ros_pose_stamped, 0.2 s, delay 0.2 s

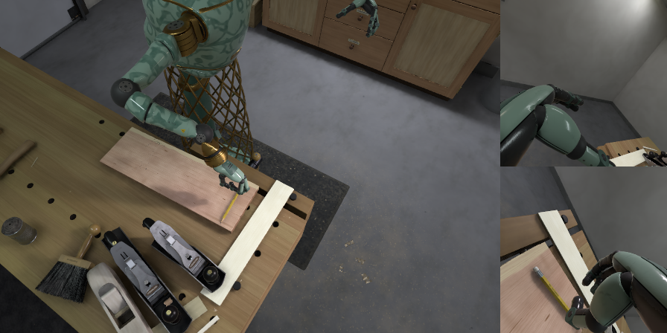R 377 -393 951, 3 -26 -97, 99 11 0, 10, tips 15 23 90, 15 55 91, 5 36 63. L 456 118 1228, -11 -96 -27, -99 9 9, 81, tips 13 10 103, 18 -89 104, 3 -89 105. Camera 674 -752 1807, -30 45 -84, 84 54 0
right_pose: {position: {x: 0.3772, y: -0.3935, z: 0.9509}, orientation: {x: 0.660, y: 0.740, z: -0.087, w: 0.097}}
right_gripper: {position: 0.0101}
right_thumb: {thumb_x: 0.0145, thumb_y: 0.0231, thumb_z: 0.0901}
right_index: {index_x: 0.0148, index_y: 0.0554, index_z: 0.0912}
right_middle: {middle_x: 0.0053, middle_y: 0.0363, middle_z: 0.0628}
left_pose: {position: {x: 0.4559, y: 0.1184, z: 1.2281}, orientation: {x: 0.558, y: -0.569, z: 0.378, w: 0.471}}
left_gripper: {position: 0.0806}
left_thumb: {thumb_x: 0.0127, thumb_y: 0.0103, thumb_z: 0.1033}
left_index: {index_x: 0.0178, index_y: -0.0890, index_z: 0.1043}
left_middle: {middle_x: 0.0034, middle_y: -0.0895, middle_z: 0.1053}

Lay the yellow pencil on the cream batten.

right_pose: {position: {x: 0.3801, y: -0.4084, z: 0.9107}, orientation: {x: 0.660, y: 0.740, z: -0.087, w: 0.097}}
right_gripper: {position: 0.0100}
right_thumb: {thumb_x: 0.0143, thumb_y: 0.0232, thumb_z: 0.0899}
right_index: {index_x: 0.0148, index_y: 0.0555, index_z: 0.0913}
right_middle: {middle_x: 0.0053, middle_y: 0.0364, middle_z: 0.0629}
left_pose: {position: {x: 0.4563, y: 0.1182, z: 1.2280}, orientation: {x: 0.557, y: -0.570, z: 0.378, w: 0.471}}
